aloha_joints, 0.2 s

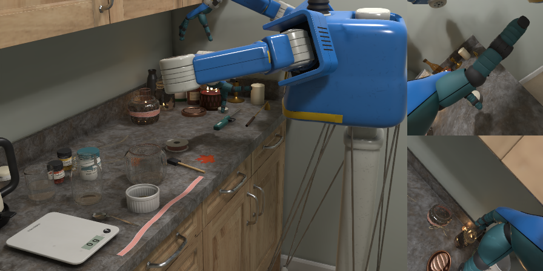R joints 54 79 -25 117 -106 88 -133, 544 -281 325, 0 0 -100, 100 0 0, 96, tips 15 -12 123, 21 106 124, 4 106 125. L joints 70 51 -76 128 77 -47 3, 371 -36 117, -1 -2 -100, -2 100 -2, 48, tips 123 -14 25, 17 -52 126, 4 -101 126. Torso joints 702. Camera -112 1639 652, 29 -89 -34, -95 -31 -2
[1.225, 0.884, -1.327, 2.229, 1.339, -0.813, 0.045, 0.50, 0.123, -0.014, 0.025, 0.017, -0.052, 0.126, 0.004, -0.101, 0.126, 0.941, 1.376, -0.431, 2.047, -1.855, 1.543, -2.327, 1.00, 0.015, -0.012, 0.123, 0.021, 0.106, 0.124, 0.004, 0.106, 0.125, 0.702]

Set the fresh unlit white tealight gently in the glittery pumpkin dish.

[1.285, 0.839, -1.295, 2.094, 1.396, -0.832, 0.074, 0.50, 0.123, -0.014, 0.026, 0.016, -0.054, 0.126, 0.004, -0.098, 0.127, 0.942, 1.376, -0.431, 2.046, -1.854, 1.544, -2.327, 1.00, 0.015, -0.012, 0.123, 0.021, 0.106, 0.124, 0.004, 0.106, 0.125, 0.702]
